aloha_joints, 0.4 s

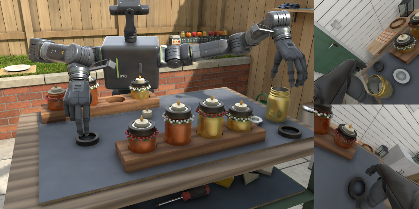R joints 119 23 -99 71 79 -64 46, 698 -101 927, 2 0 -100, 99 11 2, 84, tips 15 -3 124, 24 96 126, 6 97 126, -10 40 66, -22 39 59. L joints 146 72 -111 69 90 -77 7, 545 577 1028, 1 0 -100, -98 -20 -1, 96, tips 15 12 123, 21 -104 125, 4 -106 125, -13 -107 121, -28 -103 103. Torso joints 151. Base. Camera 1468 107 1290, -93 2 -36, 2 100 0
[2.552, 1.252, -1.929, 1.201, 1.573, -1.346, 0.113, 1.00, 0.015, 0.012, 0.123, 0.021, -0.104, 0.125, 0.004, -0.106, 0.125, -0.013, -0.107, 0.121, -0.028, -0.103, 0.103, 2.072, 0.407, -1.732, 1.233, 1.375, -1.122, 0.800, 0.88, 0.015, -0.003, 0.124, 0.024, 0.096, 0.126, 0.006, 0.097, 0.126, -0.010, 0.040, 0.066, -0.022, 0.039, 0.059, 0.151, 0.000, 0.000, 0.000]

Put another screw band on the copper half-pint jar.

[2.509, 1.323, -1.952, 1.309, 1.541, -1.277, 0.171, 0.98, 0.015, 0.009, 0.124, 0.021, -0.102, 0.125, 0.004, -0.103, 0.125, -0.013, -0.103, 0.121, -0.028, -0.101, 0.104, 2.037, 0.413, -1.777, 1.261, 1.342, -1.063, 0.847, 0.88, 0.015, -0.003, 0.124, 0.024, 0.097, 0.126, 0.006, 0.097, 0.126, -0.010, 0.040, 0.066, -0.022, 0.039, 0.060, 0.151, 0.000, 0.000, 0.000]
